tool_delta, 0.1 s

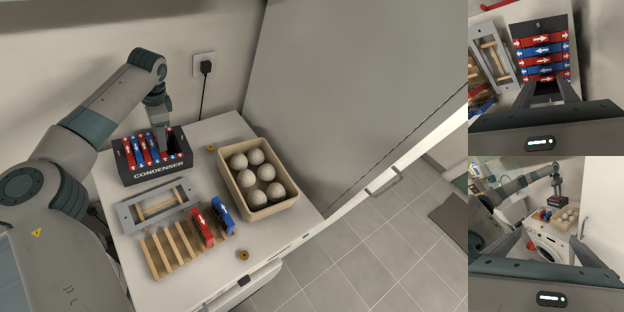R 570 360 144, -88 44 20, 36 34 87, 128. L -152 593 487, 0 100 0, -43 0 90, 56. Base. Camera 701, 11 79 60, 99 -14 0

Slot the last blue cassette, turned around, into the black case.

R500500500500500500500 L489468470500500499500 B500500500
